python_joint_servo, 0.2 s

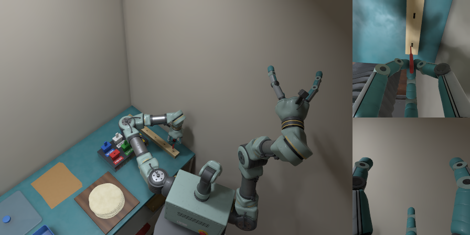R joints 164 -16 34 57 33 -147 165, 230 -146 982, 96 21 18, 27 -86 -44, 142, tips 0 -82 147, 71 41 147, -71 41 147. L joints 92 56 -83 120 -126 119 38, 420 268 152, 0 0 -100, 97 24 0, 3, tips 0 11 146, 8 -5 146, -7 -4 145. Torso joints 382. Base. Camera -511 -8 1533, 62 19 -76, 37 -93 7
right.servo_j([2.862, -0.283, 0.593, 0.995, 0.571, -2.573, 2.875])
right.gripper.move(0.142)
right.move_thumb(0.000, -0.082, 0.147)
right.move_index(0.071, 0.041, 0.147)
right.move_middle(-0.071, 0.041, 0.147)
left.servo_j([1.600, 0.973, -1.456, 2.091, -2.195, 2.076, 0.666])
left.gripper.move(0.003)
left.move_thumb(0.000, 0.011, 0.146)
left.move_index(0.008, -0.005, 0.146)
left.move_middle(-0.007, -0.004, 0.145)
torso.move(0.382)
base.move(0.000, 0.000, 0.000)

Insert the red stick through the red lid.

right.servo_j([2.863, -0.284, 0.593, 0.994, 0.571, -2.572, 2.876])
left.servo_j([1.702, 1.106, -1.425, 2.126, -2.159, 2.211, 0.746])
left.gripper.move(0.000)
left.move_thumb(0.000, 0.000, 0.141)
left.move_index(-0.006, 0.004, 0.137)
left.move_middle(0.007, 0.004, 0.137)
